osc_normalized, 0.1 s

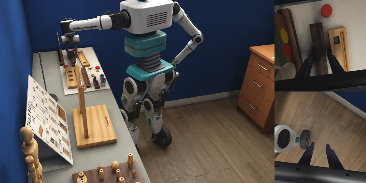R 71 -341 486, 0 0 -100, 0 -100 0, 42. L 526 337 822, 0 0 -100, -34 -94 0, 50. Base. Camera -1283 1132 1728, 65 -53 -54, -62 -79 3

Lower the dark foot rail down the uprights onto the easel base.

[0.000, 0.000, 0.000, 0.000, 0.000, 0.000, 0.34, 0.000, 0.000, 0.000, 0.000, 0.000, 0.000, 0.99, 0.000, 0.000, 0.000]
